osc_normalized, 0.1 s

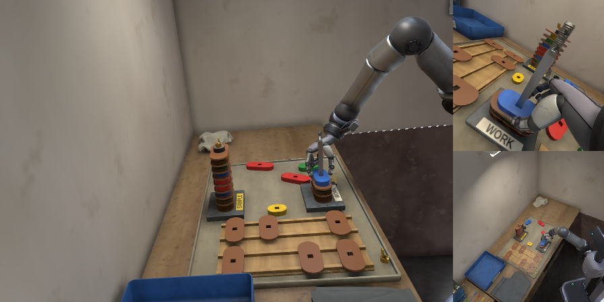R 368 -433 96, 29 30 -91, 71 -70 0, 30, tips 12 10 104, 13 68 106, 5 38 52, -8 36 47. Base. Camera 1226 199 622, -58 -72 -38, -74 66 -11

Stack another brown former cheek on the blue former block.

[-0.022, -0.087, 0.097, 0.000, 0.000, 0.000, -0.02, 0.000, -0.007, 0.000, 0.000, 0.006, 0.000, 0.000, -0.004, 0.014, 0.000, -0.004, 0.011, 0.000, 0.000, 0.000]
